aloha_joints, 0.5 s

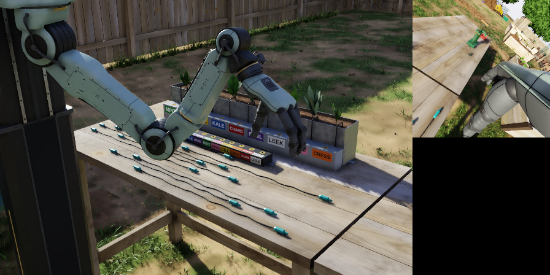R joints -27 45 105 -17 -115 14, 668 253 315, 0 0 -100, 100 0 0, 115, tips 19 -13 148, 27 125 149, 5 126 150, -16 126 145. Torso joints 673. Base. Camera 1264 -634 760, -63 67 -38, 73 68 -3
[-0.464, 0.789, 1.825, -0.301, -2.003, 0.251, 1.00, 0.019, -0.013, 0.148, 0.027, 0.125, 0.149, 0.005, 0.126, 0.150, -0.016, 0.126, 0.145, 0.673, 0.000, 0.000, 0.000]

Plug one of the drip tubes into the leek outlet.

[-0.463, 0.790, 1.822, -0.300, -2.001, 0.251, 1.00, 0.019, -0.013, 0.148, 0.027, 0.125, 0.149, 0.005, 0.126, 0.150, -0.016, 0.126, 0.145, 0.673, -0.113, 0.000, 0.002]
